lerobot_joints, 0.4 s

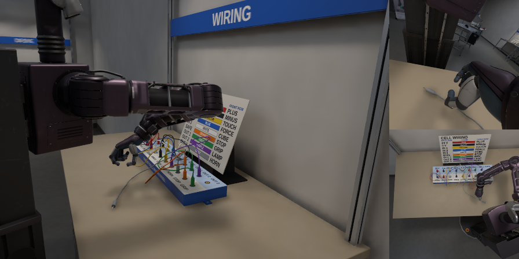R joints 88 26 -113 116 -53 61 120, 242 -15 114, -30 -22 -93, -74 67 8, 12, tips 14 22 91, 14 56 92, 6 37 62, -9 34 56, -18 33 50. Torso joints 695. Base. Camera -251 -798 481, 71 66 -25, 69 -73 3
{"j1.pos": 87.6, "j2.pos": 26.2, "j3.pos": -112.6, "j4.pos": 116.3, "j5.pos": -52.8, "j6.pos": 61.3, "j7.pos": 119.6, "grip.pos": 15, "thumb_x.pos": 14.4, "thumb_y.pos": 22.3, "thumb_z.pos": 90.6, "index_x.pos": 14.3, "index_y.pos": 56.4, "index_z.pos": 91.6, "middle_x.pos": 5.6, "middle_y.pos": 36.8, "middle_z.pos": 61.9, "ring_x.pos": -8.6, "ring_y.pos": 33.7, "ring_z.pos": 55.9, "little_x.pos": -18.1, "little_y.pos": 33.1, "little_z.pos": 49.9, "t1.pos": 694.5, "forward.pos": 0.0, "left.pos": 0.0, "turn_left.pos": 0.0}

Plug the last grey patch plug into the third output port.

{"j1.pos": 81.0, "j2.pos": 17.1, "j3.pos": -119.7, "j4.pos": 107.0, "j5.pos": -56.5, "j6.pos": 62.4, "j7.pos": 121.9, "grip.pos": 15, "thumb_x.pos": 14.4, "thumb_y.pos": 22.5, "thumb_z.pos": 90.5, "index_x.pos": 14.2, "index_y.pos": 56.3, "index_z.pos": 91.6, "middle_x.pos": 5.7, "middle_y.pos": 36.8, "middle_z.pos": 62.0, "ring_x.pos": -8.7, "ring_y.pos": 33.8, "ring_z.pos": 55.9, "little_x.pos": -17.4, "little_y.pos": 33.1, "little_z.pos": 49.3, "t1.pos": 694.6, "forward.pos": 0.0, "left.pos": 0.0, "turn_left.pos": 0.0}
